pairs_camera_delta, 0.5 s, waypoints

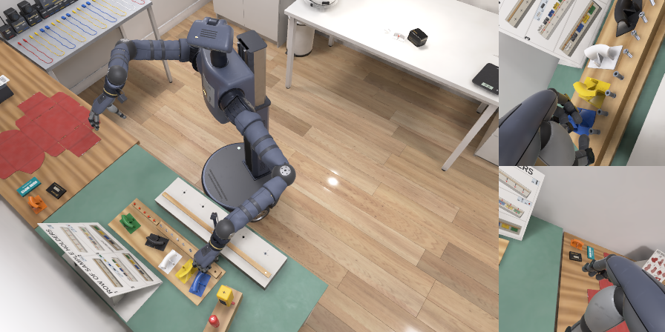R -576 -183 1470, 3 55 84, -88 41 -23, 96, tips 15 -12 123, 21 106 124, 4 106 125, -13 107 122, -28 104 102. L -164 396 1410, 13 72 68, 92 -34 19, 9, tips 17 -30 107, 18 -64 108, 6 -43 74, -10 -40 66, -21 -39 59. Base. Camera 1444, -3 -55 -84

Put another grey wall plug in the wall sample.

R: position x=+0 y=+0 z=+0 | L: position x=+1 y=+16 z=+23 grip=-1 thumb thumb_x=+0 thumb_y=+0 thumb_z=+0 index index_x=+0 index_y=+0 index_z=+0 middle middle_x=+0 middle_y=+0 middle_z=+0 ring ring_x=+0 ring_y=+0 ring_z=+0 little little_x=+0 little_y=+0 little_z=+0 | base forward=+0 left=+0 turn_left=+0.0
